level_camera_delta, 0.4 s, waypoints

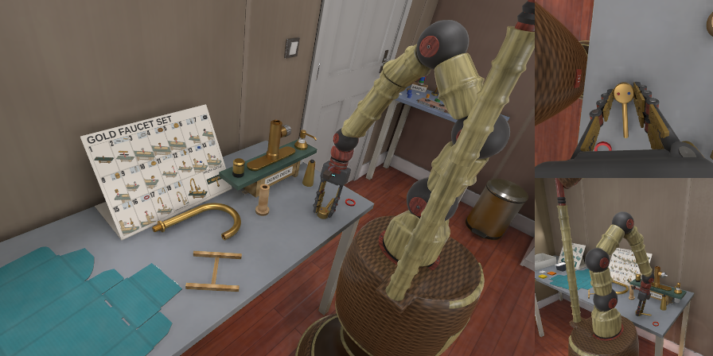R 288 790 954, -10 98 -18, -84 1 55, 40. Base. Camera 818, 5 57 82, 100 -9 0

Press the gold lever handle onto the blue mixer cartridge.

R501499500500500500489 B500500500
